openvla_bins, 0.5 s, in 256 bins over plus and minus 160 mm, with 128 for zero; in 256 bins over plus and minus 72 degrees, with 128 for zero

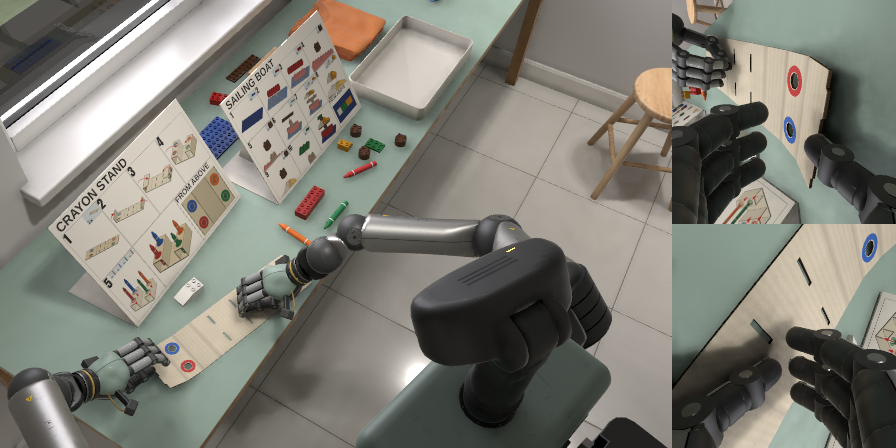R -193 178 1507, -73 49 47, -66 -36 -66, 4, tips 0 -11 144, 23 11 147, 0 11 147, -23 11 147. L -370 281 1378, 55 -9 83, -45 80 39, 26, tips 0 24 146, 23 -20 146, 0 -20 146, -23 -20 146. Base. Camera 1336, 3 -61 -79

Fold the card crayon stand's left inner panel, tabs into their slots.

128 128 128 128 128 128 52 128 128 128 128 128 128 128 128 128 128 128 128 136 118 128 128 128 128 42 128 128 128 128 128 128 128 128 128 128 128 128 128 128 128
